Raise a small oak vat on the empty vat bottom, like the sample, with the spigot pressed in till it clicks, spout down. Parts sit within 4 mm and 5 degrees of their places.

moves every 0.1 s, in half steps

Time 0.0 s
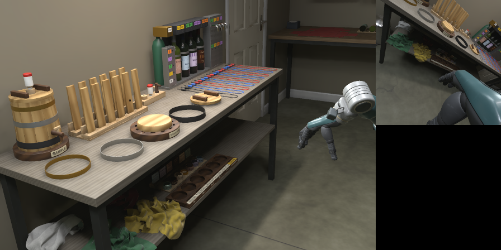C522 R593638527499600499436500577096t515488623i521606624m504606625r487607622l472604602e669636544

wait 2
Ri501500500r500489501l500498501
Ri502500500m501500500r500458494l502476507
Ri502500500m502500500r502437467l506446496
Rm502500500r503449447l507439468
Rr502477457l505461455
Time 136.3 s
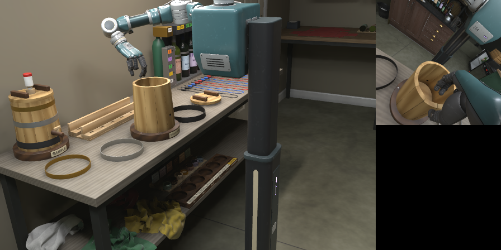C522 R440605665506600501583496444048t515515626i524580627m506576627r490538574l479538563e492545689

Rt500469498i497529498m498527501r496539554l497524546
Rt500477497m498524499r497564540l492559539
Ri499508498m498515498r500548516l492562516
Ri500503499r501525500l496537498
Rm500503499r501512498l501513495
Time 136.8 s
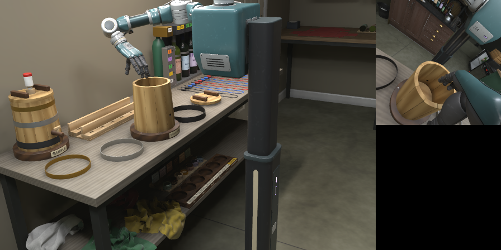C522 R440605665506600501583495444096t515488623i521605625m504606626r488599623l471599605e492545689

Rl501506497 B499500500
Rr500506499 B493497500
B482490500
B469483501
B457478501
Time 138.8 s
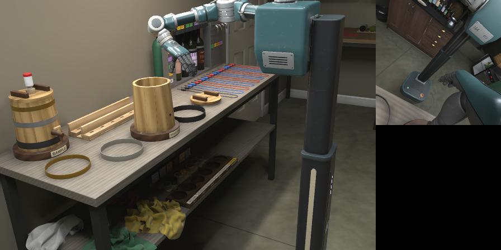C522 R489605662506600501583496445096t515487623i521606624m504606625r488607622l472604602e541545686

hold
hold
R512518505503502505500t500503501i500497501m500497500r500497500l500498501
R521540517509506510500t500509501i500491501m500491500r500491500l500494503
R532564529512508515500t500511501i500489501m500488500r500488500l500492504
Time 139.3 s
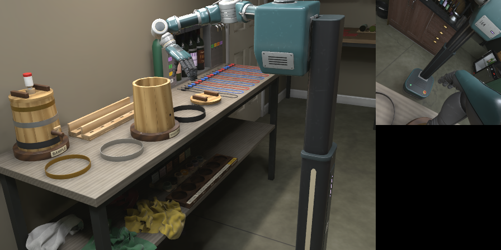C522 R491611665501600505582502442091t515494624i521599626m504600625r488601622l472600604e544546689

R538580535516510521500t500511501i500488500m500488500r500488500e555520537
R541586537516510523500t500512500i500489500m500488500r500488500l500496502e559518536
R541586537516510523500t500512500i500489500m500488500r500488500l500493503
R541586537516512521500t500511500i500489500m500488500r500488500l500488503
R541588539516512521500t500511500i500489500m500488500r500488500l500484502
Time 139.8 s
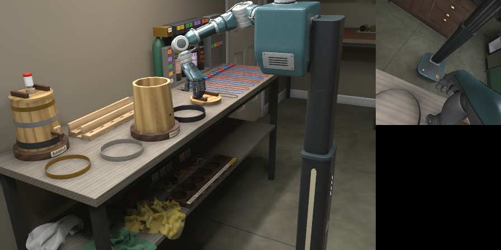C522 R502635676482596520573527437055t515511625i521581626m504581625r488581622l472586609e560552698

R541588539518510522500t500510500i500488500m500488500r500488500l500487500e555528519
R538584535518510520500t500509500i500488500m500488500r500488500l500490500e549526514
R532568527513508517500t500509500i500489500m500489500r500489500l500489500e540522510
R524548519509504512500t500510500i500494500m500495500r500495500l500495500e529514507
R511522510506502507500t500501500r500497500l500495500
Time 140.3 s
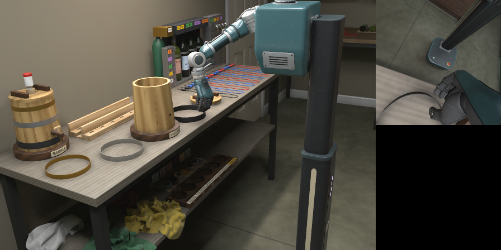C522 R509653685469589533562545436025t515526625i521566626m504566626r488566622l472570609e572558702

R504506501t501505499i500495499m500497499l500497500
Rt500504500i500499500m500498500
Rt500505499i500498499
R501502496t500501500i500501500
R497514490t500501500i500501500
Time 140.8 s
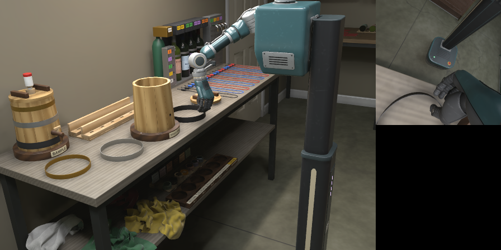C522 R509654685469589533562545436019t515529624i521563625m504564626r488565622l472567609e573559702

R494530485
R494538485
R497540490
R500538494t500499500
R503532495
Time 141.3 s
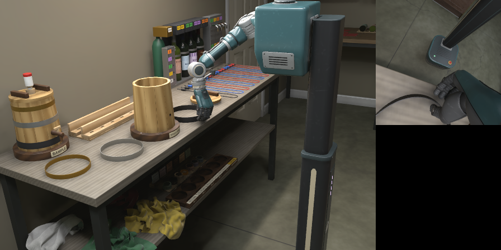C522 R508665682469589533562545436020t515529624i521564625m504564626r488565622l472567609e569564700

R501516498
hold
hold
Rt500505500i500498501m500496500r500495500l501494500
hold
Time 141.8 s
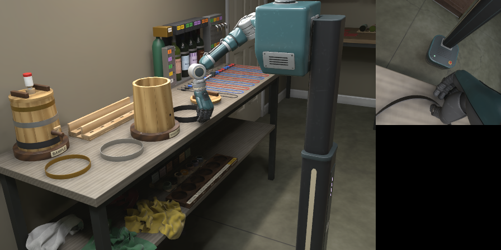C522 R508666682469589533562545436015t515531624i521561625m504561625r488563622l472564610e569566700

R499502498i500497500m500496500r500495500l500494500
Rt500504500i500496500m500496500r500495500l500494500
Rt500499500m500496500r500495500l500494500
Rt500499500i500497500m500496500r500495500l500494500
Ri500496500m500496500r500495500l500495500
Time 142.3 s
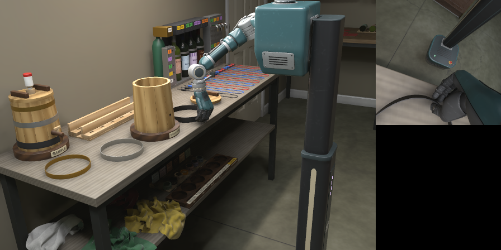C522 R508666682469589533562545436007t515533624i521555625m504555625r488555622l472555610e568566699

Rm500496500r500495500
Ri500496500m500496500
Rt500505499i500499500m499500500
Rt501510498i500498499m500499499r500497500l500498500
Rt501510498i500498499
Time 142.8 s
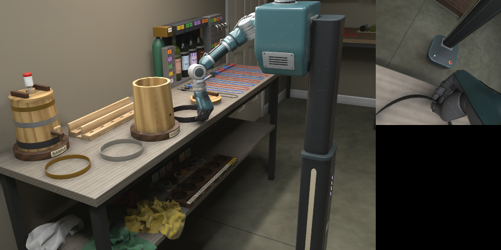C522 R508666682469589533562545436002t515535624i521552625m504553625r488550622l472552610e568566699

Rt501510497i500495498m500497498r500497500l500497500
Rm500496498
R501494498t501510497i499494498m500495498
R501482498t501511496i499493497
R499466498t501512496m501495498
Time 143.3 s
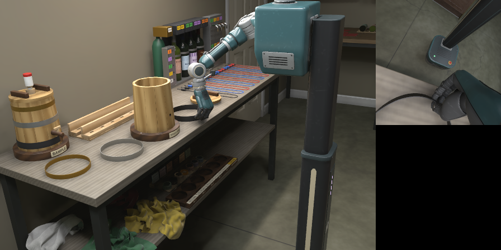C522 R508664682469589532562545436001t515536624i521552625m503553625r488548622l472549610e569565700

R501454498t501514496i500492497m501494498
R501434496e513464509
R499410496t501515495i499491496m500494497e520452511
R499396496t501516494i499490496e521448511
R501394496
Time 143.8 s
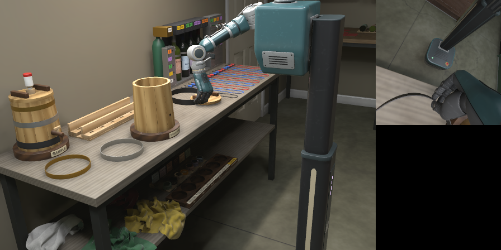C522 R508642682469589533562545436000t516538624i521552625m503552625r488547622l472549610e573555702

R501392496
R501392498500500500500
R499392498e519458503
R499394496e515454500
R495396487e506460498
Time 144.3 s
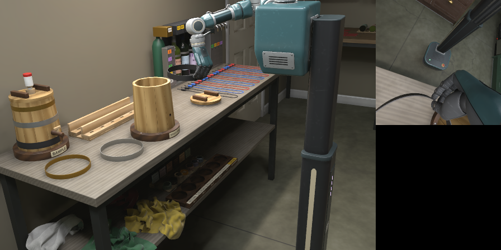C522 R508613682469589532562545436000t516538624i522552625m503552625r488547622l472549610e579543704

R485400473e490462494
R467422455e464466489
R449452433e440478483
R437476419500500500500e421484475
R434492414e418490470
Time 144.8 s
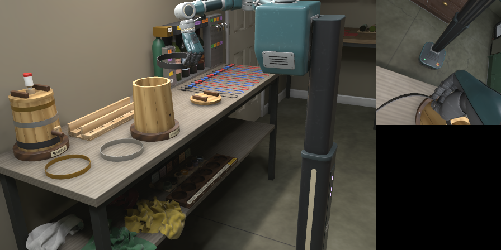C522 R496599667469589532563545436000t516538624i522552625m503552625r488547622l472549610e567535699

R436498413e416494464
R436500413e417496458
R436498413t500514495i498489495m501494497e419498453
R436498413e422500448
R445498424e433504451
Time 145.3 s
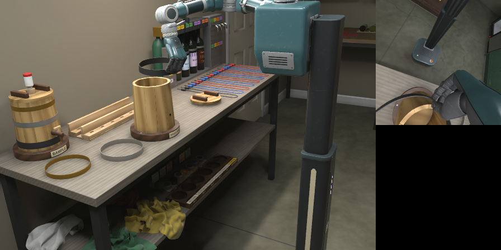C522 R479599644469589533562545436000t515538624i521551625m503552625r488547622l472549610e544534687

R458498441501500502500e450502459
R476498465
R492498486
R501498496
R501498498501500502500
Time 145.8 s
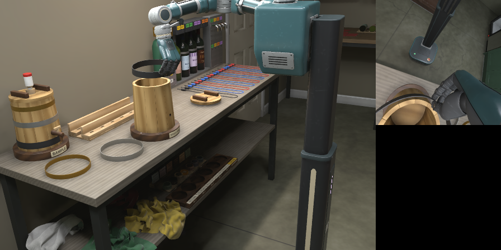C522 R474599638469589532562545436000t515538624i521551625m503552625r488547622l472549610e537534681

hold
hold
R496508501491496498500
R491518504484492494500
R491524506482492494500
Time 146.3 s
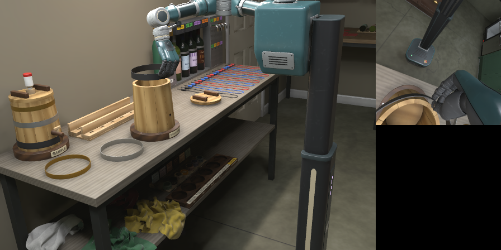C522 R473601639471593524566537435000t515538624i521551625m504551625r488547622l472549610e537537681

R492526502484494496500
R496526499
R499526496501498502500
R501524496
R500520500503500503500
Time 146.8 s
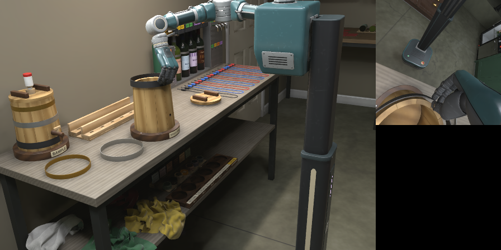C522 R472609639471594518568533434000t515538624i521551625m504551625r488547622l472549610e536543682

R497516503503500503500
R495512505503500503500
hold
R499502498
R501502498502500499500
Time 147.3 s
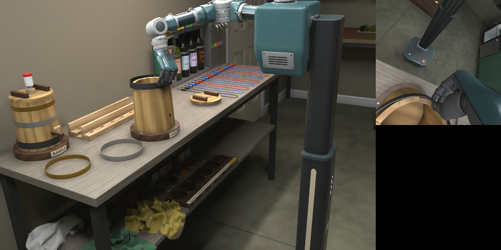C522 R471611640470593519567535435000t515537624i521551625m504551625r488547622l472549610e536545682

Re497496497
hold
hold
R499502498
R498502501
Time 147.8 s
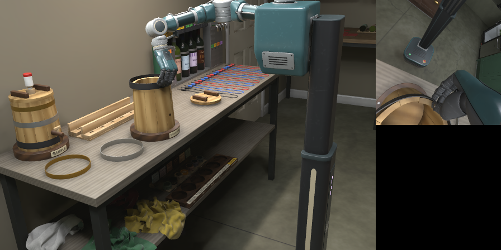C522 R471611640470593520567535435000t514537624i521551625m504551625r488547622l472549610e536544681

R496502501
R497502503t502512496i499493497m501496498
Rt501504499i500498499m500499499
Rt500499500i500501500m500501500r500501500
Rt500498500i500501500m500501500r500502500l500502500
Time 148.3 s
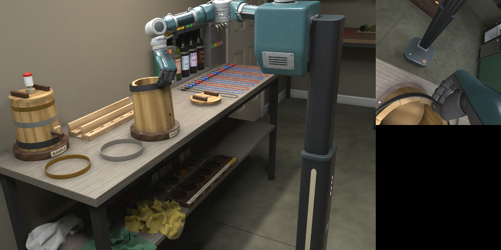C522 R470611641470593520567535435004t515534625i521553625m503554625r488548622l472549610e536544681

R499500498t500499500i500501500m500501500r500503500l500503500
Rt500501499i500501499m500500499r500503500l500504500
Rt500498499i500506499m500504499r500506500l500506500
Ri500507500m500507499r500511500l499509500
Rt500497500r500508500l500509500
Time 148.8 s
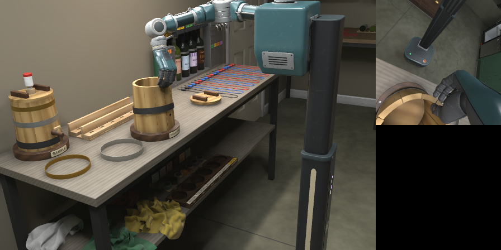C522 R470611641470593520567535435013t514531624i521560625m503560625r488557622l472558610e536544681

Rt500500501i500502501m501503501r500506500
R501498496502500501500t500502501l501504500
R503500495511502510500
R502502493522502519500m500499500
R504502493527502526500
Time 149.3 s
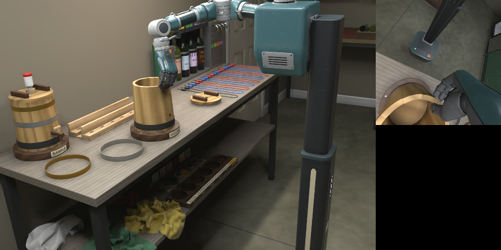C522 R470611641461587530562549439013t514533625i521561625m504561626r488561622l472564610e536542682

R504500493529504525500e504468499
R506502492529504525500
R506504490527502526500
R506506490527502524500
R506506490529504523500
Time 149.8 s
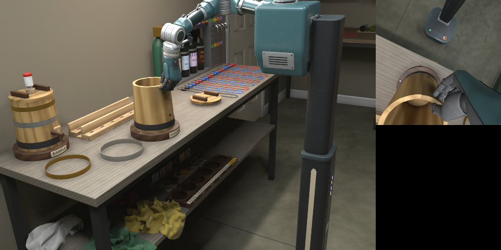C522 R470612640443565551545576454013t515533625i521561625m504561626r488561622l472564610e536535680

R506506490529504525500
R506506492527502526500t500498500i500502500m500502500r500502500l500501500
R504504493527502524500t500496500i500504500m500505500r500504500l500504500
R504502493529504523500m500505500
R504504493529504525500m500504500e473524474
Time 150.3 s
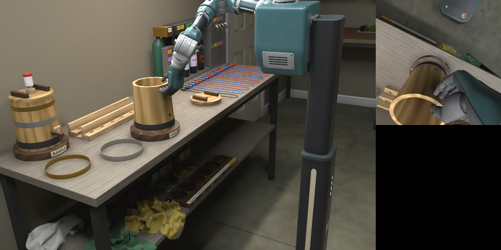C522 R471611640433534566523594476020t514529625i521564625m504565625r488565622l472567610e530533674

R506508492529504525500e478550485
R506510492527504524500e476558481
R506512492526502522500m500500501e477546477
R504526493518500514500e486550485
R503542495m500499501
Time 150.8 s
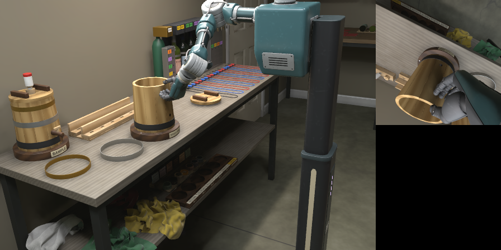C522 R472615638430507571505600495021t514529625i521565625m504565626r488565622l472568610e525546669

R503552497m500499500
R503558497e510576508
R503564497e512582505
R504570499499500498500t500517497e513574501
R505574497t501511500i500499500m500501500r500499500l500498500e514572498
